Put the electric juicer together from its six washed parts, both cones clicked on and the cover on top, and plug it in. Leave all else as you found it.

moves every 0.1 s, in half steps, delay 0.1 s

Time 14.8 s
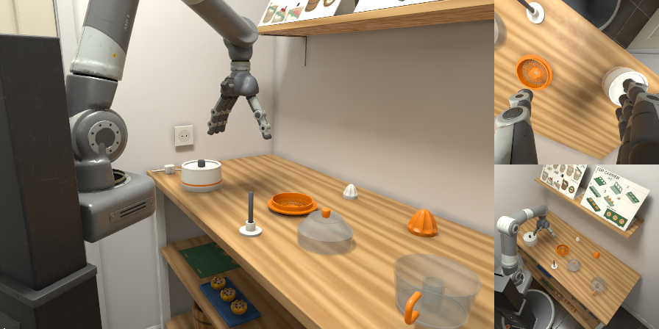C515 R491553538500600500414500551152t500408676i530590678m500590678r470590678e433447467

hold
E492502
E470506
E440512
E407519
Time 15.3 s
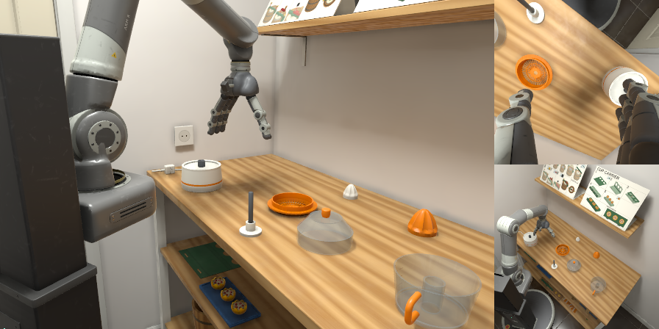C515 R491553538500600500414500551152t500408676i530590678m500590678r470590678e433447467

E380525
E361529
E352531
E354530
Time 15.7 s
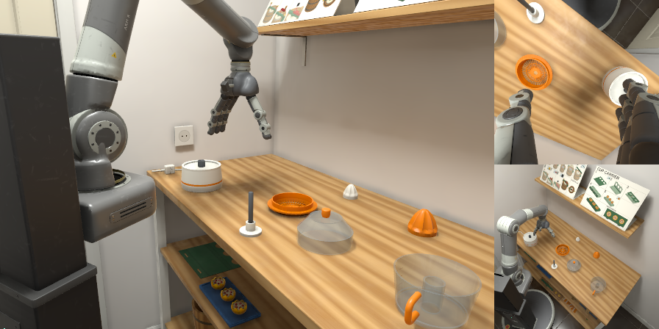C515 R491553538500600500414500551152t500408676i530590678m500590678r470590678e433447467

E367527
E391523
E422516
hold
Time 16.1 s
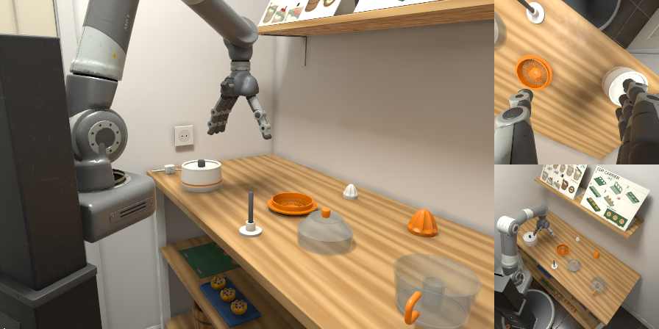C515 R491553538500600500414500551152t500408676i530590678m500590678r470590678e433447467

hold
hold
hold
hold
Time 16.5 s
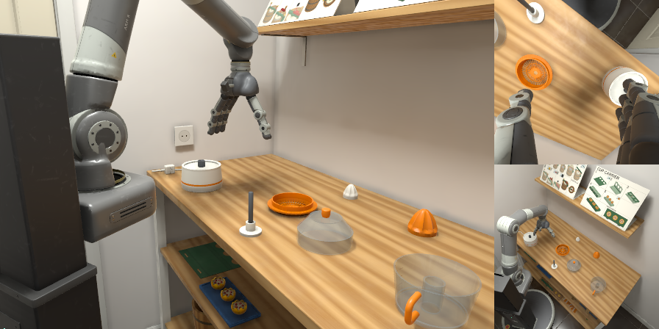C515 R491553538500600500414500551152t500408676i530590678m500590678r470590678e433447467

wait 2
R512504480500504500500
R527506458500506500500
R542510435500510500500
R553514417500514500500
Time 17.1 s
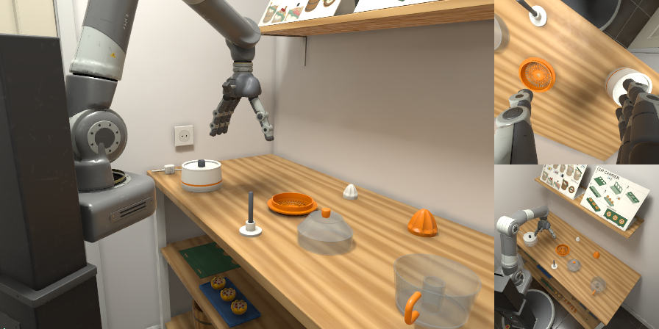C515 R495554532500600500416500554152t500408676i530590678m500590678r470590678e433446465

R557516409500516500500
R557516409500516500500
R557518409500516500500
R559518410500516500500
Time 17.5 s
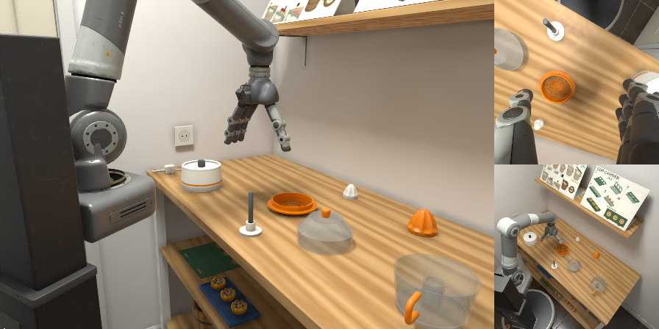C515 R507557512500600500423500564152t500408676i530590678m500590678r470590678e435446461

R559518410498514500500
R557516409498514500500
R557516409500516498500
R557516409500516498500
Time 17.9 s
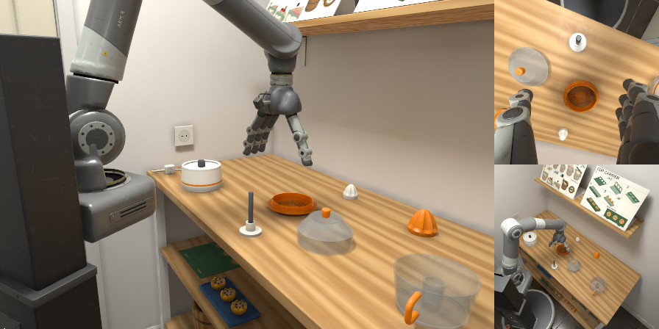C515 R520561492500600500431500572152t500408676i530590678m500590678r470590678e440447459

R557516409498516500500
R558516412498516500500
R559518410500514500500
R559516410500514498500
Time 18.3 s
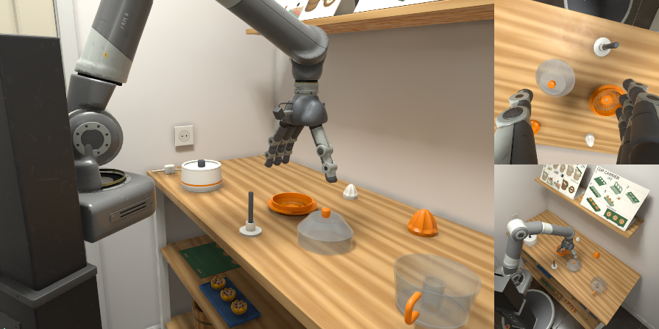C515 R533565472499600500440499580152t500408676i530590678m500590678r470590678e449450457

R557516409498516498500
R557518411498516500500
R557518409500516500500
R557518409500514498500
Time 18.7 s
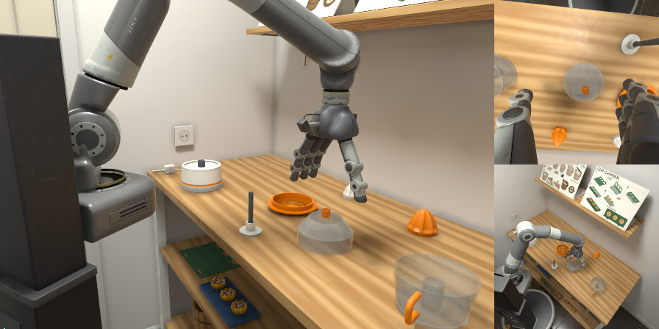C515 R546569451499600500450499587152t500408676i530590678m500590678r470590678e461455454

R557516409498514498500
R557516409498516498500
R556520411500516498500
R557520409500514498500
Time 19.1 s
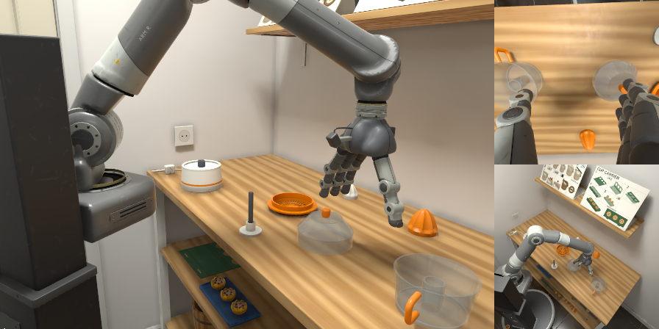C515 R559573431500600500461500592152t500408676i530590678m500590678r470590678e474463448

R557518409498514500500
R557520411498516500500
R556524413500516498500
R553524417500514498500
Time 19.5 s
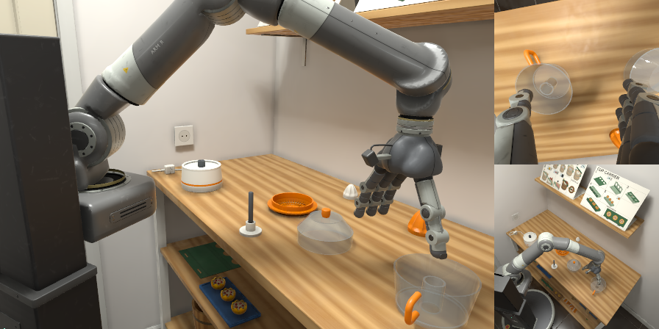C515 R570577413499600500471500596152t500408676i530590678m500590678r470590678e484472442

R539524436498510498500
R524522462498508498500
R511512484
hold
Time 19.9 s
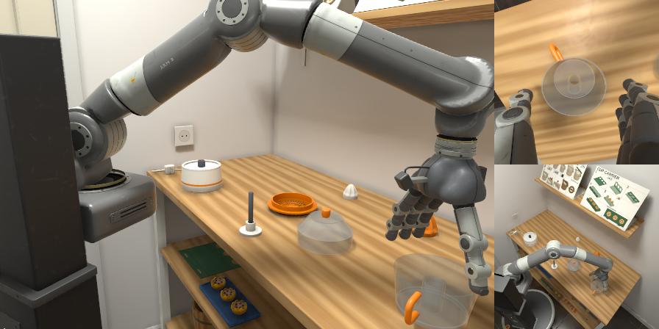C515 R580583398499600501480499598152t500408676i530590678m500590678r470590678e493484434

hold
hold
hold
R498514502t500504500i500496500m500496500r500496500
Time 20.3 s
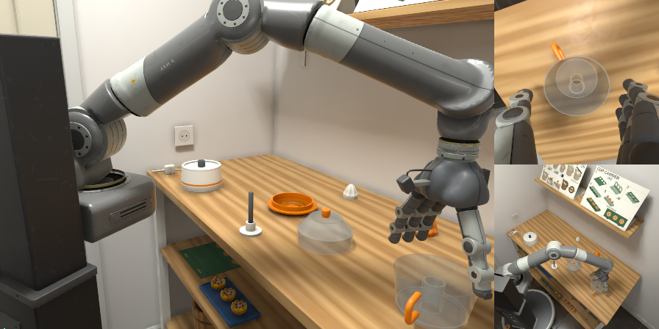C515 R580583398500600500480500598152t500408676i530590678m500590678r470590678e493484434

R496528501t500505500i500495500m500495500r500495500e504506509
R496536501
R500538502t500501500i500499500m500499500r500499500
R498532500t500506502i500497501m500497501r500497501
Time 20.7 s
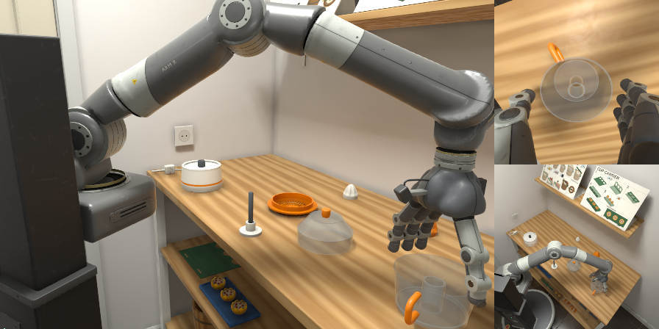C515 R579589399500600500480500598149t500413676i530585678m500585678r470585678e494486435

R498522500t500506500i500493500m500493500r500493500
R500510500t500510500i500489500m500489500r500489500
Rt500508499i500490499m500490499r500490499
Rt500494499i500491499m500491499r500491499
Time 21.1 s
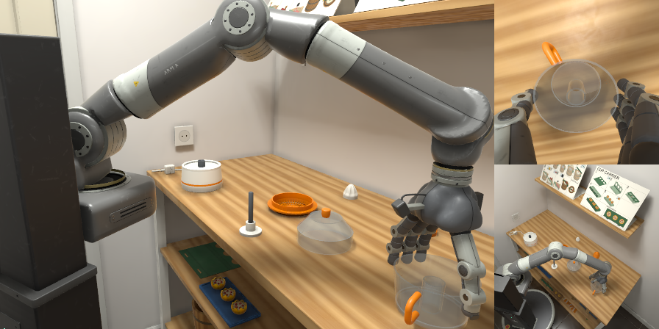C515 R579593398500600500480500598137t500418677i530578679m500578679r470578679e495487434

Rt500500501i500502500m500500501r500502500
Rt500508503i500501501m500498502r500501501
Rt500518504i500500502r500500502
Rt500515503m500495501
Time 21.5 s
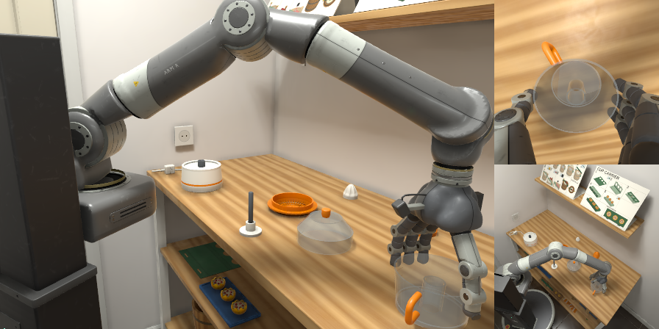C515 R579593398500600500480500598135t500419677i530575679m500578679r470575679e495487434

Rt500514501i500493500m500488501r500493500
Ri500492500m500484502r500493500
hold
Ri500494501r500496501
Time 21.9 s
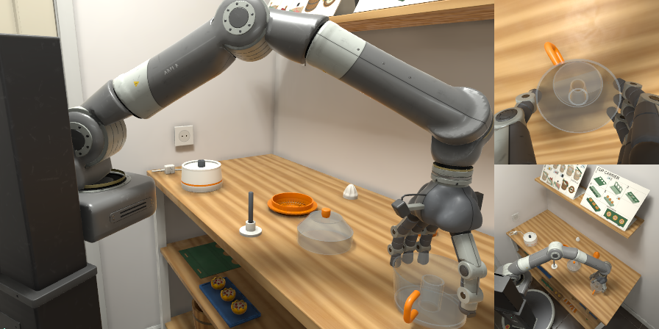C515 R579593399500600500480500598132t500423677i530572679m500578678r470572679e495487435

Ri500496501m500487502
hold
hold
R497480504498498500500
R491460513498496500500
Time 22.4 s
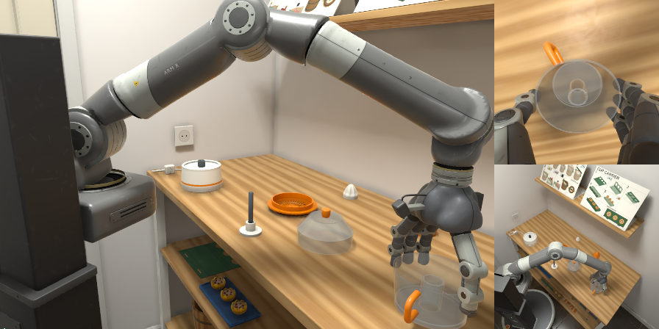C515 R579593398500600500479500598132t500423677i530572679m500578678r470571679e495487434

R476446536500494500500
R462444560500490500500
R452448576500488500500
R447454581500488502500
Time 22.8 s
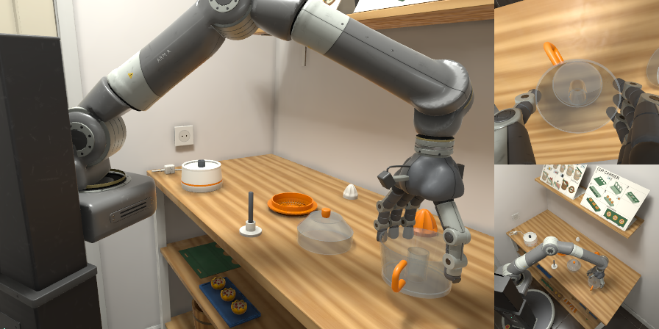C515 R573582408501600500473501596132t500423677i530572679m500578678r470571679e488477439

R447460581500488502500
R447462583502488502500
R446464585502488502500
R444468585500488502500
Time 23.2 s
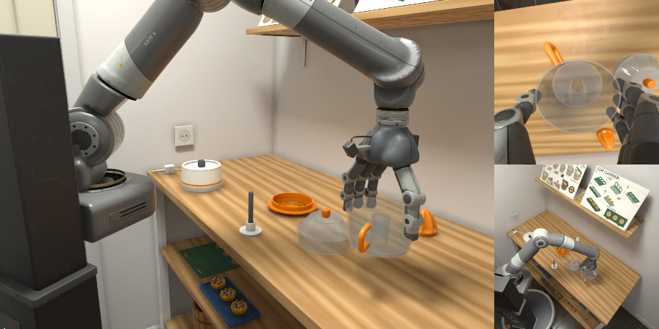C515 R560572429501600500463500593132t500423677i530572679m500578678r470571679e472461449

R444472585500488502500
R446472585502488502500
R446474587502490502500
R444478587500490502500
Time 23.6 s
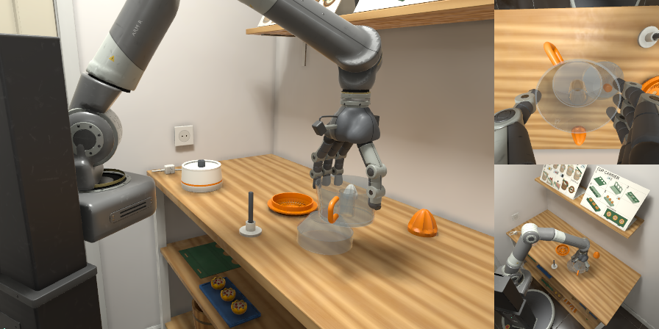C515 R548566448501600500455500589132t500423677i530572679m500578678r470571679e458453454

R444482587500488502500
R444484587500488502500i500495501m500486503
R444488587500488500500
R443490589502488500500
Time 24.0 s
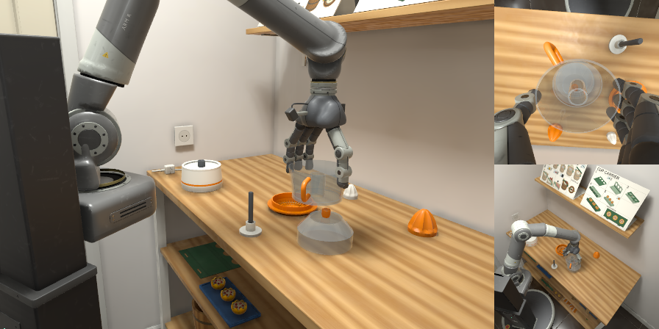C515 R535563468501600499447501585132t500423677i530572679m500578678r470571679e447449456

R443492589502488502500
R445494589500488502500
R443496589500488502500
R444498589502488502500
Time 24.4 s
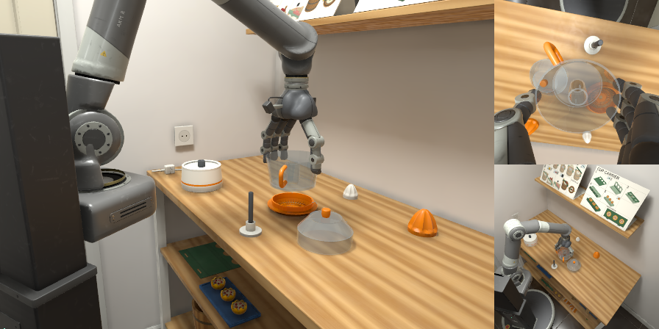C515 R522561488501600499439501580132t500423677i530572679m500578678r470571679e440446458

R444500587502488500500
R444500587502488500500
R443498589500488500500
R444498589500488502500
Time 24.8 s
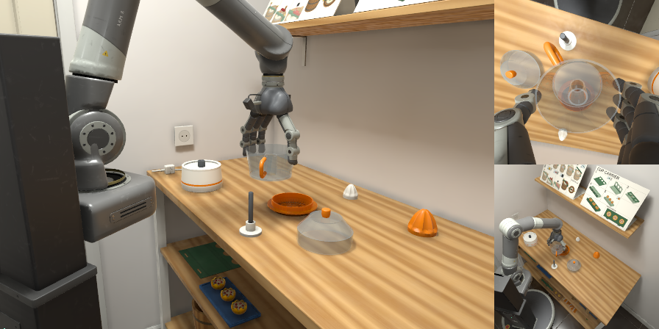C515 R510561507501600499432501574132t500423677i530572679m500578678r470571679e436446461

R443500589502488502500
R446500587502488500500
R444500587502488500500
R442500588500488500500
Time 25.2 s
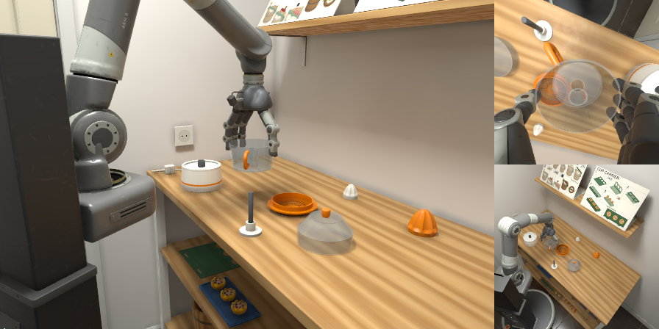C515 R497561527500600500426501567132t500423677i530572679m500578678r470571679e435447466

R444500589500488500500
R446498587502488500500
R443500589502486502500m500485502r500497500
R443500589502488502500
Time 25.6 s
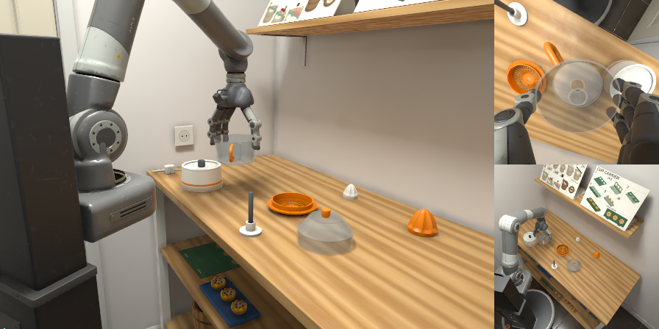C515 R484561547500600500420500560132t500423677i530572679m500578678r470571679e435449474

R443502589500488500500
R444502587500488500500e496518548
R444502585502488500500
R449504582502488500500
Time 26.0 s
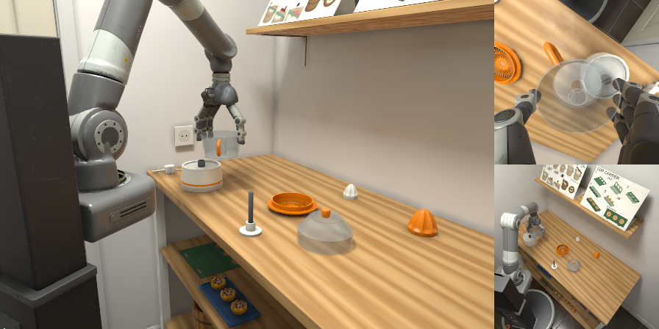C515 R472562567500600499415500552132t500423677i530572679m500578678r470571679e435453485

R459506561502492500500
R474508540502494500500
R488504518
hold
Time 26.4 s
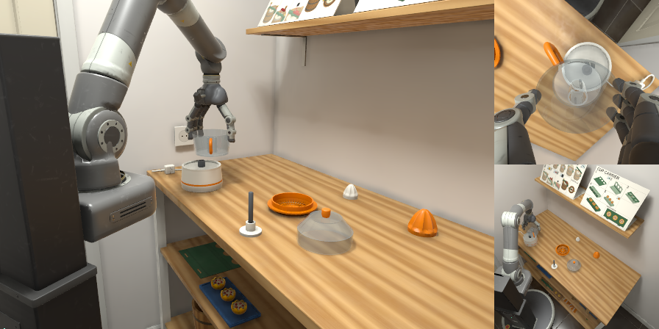C515 R465564577500600500412500548132t500423677i530572679m500578678r470571679e436456491

hold
hold
R484502491
R469506482
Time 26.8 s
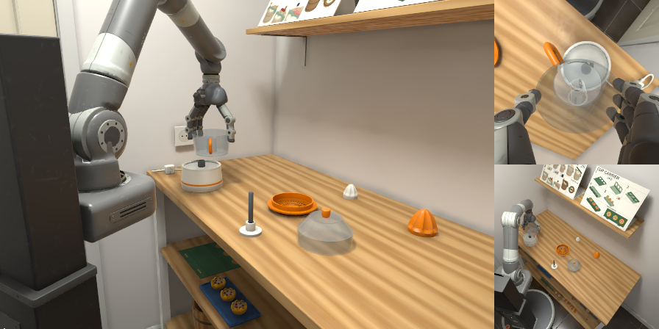C515 R464564576500600500412500548132t500423677i530572679m500578678r470571679e435456490

R460512476
R462520478498500502500
R476532485
R493540495
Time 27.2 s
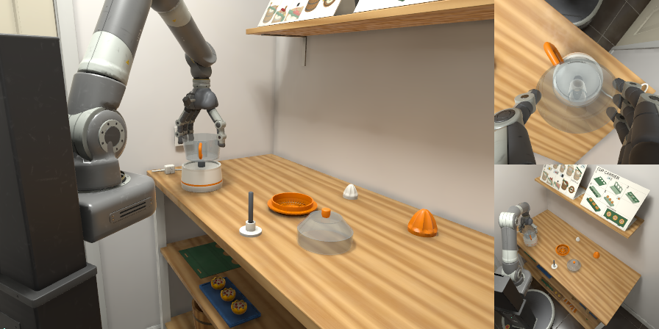C515 R456569572499600499412500548132t500423677i530572679m500578678r470571679e433454488

R498536498
R500524500
R500512500i500496500m500484503
hold
